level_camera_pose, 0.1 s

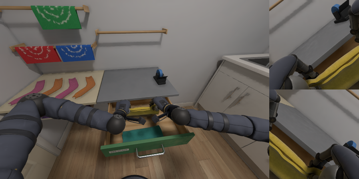R 119 460 382, -15 91 38, -28 -41 87, 3, tips 16 40 125, 25 58 126, 7 59 125, -10 43 56, -22 42 51. L -42 458 360, 6 91 41, -4 41 -91, 4, tips 15 -37 125, 25 -56 127, 6 -57 126, -10 -43 56, -22 -42 51. Base. Head 0 39. Camera 1256, 0 63 78, 100 0 0
R530615346485591538472459587003t500500500i500500500m500500500r500500500l500500500 L490614340506591541496541409004t500500500i500500500m500500500r500500500l500500500 B500500500 E500500

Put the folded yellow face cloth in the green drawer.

R530615346485591538472459587000t501519492i497488496m500492497l501499500 L490615340506591541496541409000t501479492i496514495m499510495
